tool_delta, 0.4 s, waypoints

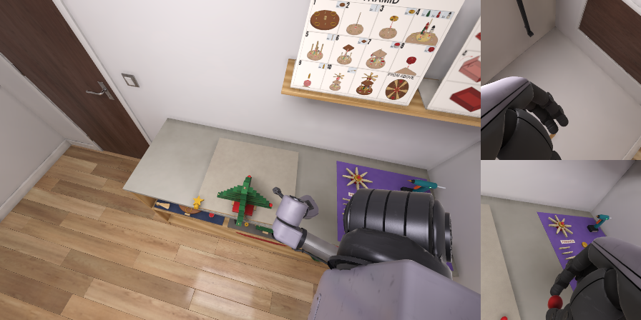R 224 743 239, -6 100 2, 89 5 45, 5, tips 15 32 124, 22 60 125, 5 44 69, -11 41 61, -27 38 56. L -422 550 -168, -63 72 27, 57 67 -47, 42, tips 15 -18 124, 23 -76 125, 5 -75 125, -13 -76 122, -34 -76 109. Base. Head -60 58. Camera 1045, 0 84 54, 100 0 0

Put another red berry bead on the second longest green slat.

R500499500500500500495t501504499i500496498m500500500r500500500l500500500 L500499500500500500499t500500500i500500500m500501500r500500500l500500500 B544518480
